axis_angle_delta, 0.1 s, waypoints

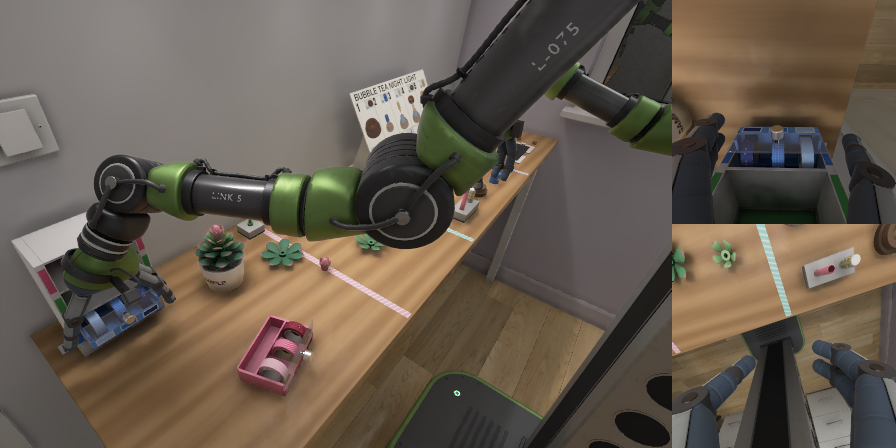R 257 -143 985, -11 -1 -99, -22 -97 4, 62, tips 0 -40 145, 12 39 147, -12 39 147. L 580 529 885, 15 -1 -99, 8 100 0, 126, tips 0 74 146, 12 -72 148, -12 -73 147. Base. Camera 82 632 1354, 49 -65 -58, -78 -63 4

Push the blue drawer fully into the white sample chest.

right position: 0.0 0.0 0.0; rotation: -0.79 -0.52 -0.30 0.5; gripper: 6.2; thumb: 0.0 0.0 0.0; index: 0.0 0.0 0.0; middle: 0.0 0.0 0.0
left position: -1.7 2.6 -1.2; rotation: -0.14 0.68 -0.72 0.8; thumb: 0.0 0.1 0.0; index: 0.0 -0.1 -0.1; middle: 0.0 0.0 0.0
base: 0.0 0.0 0.0
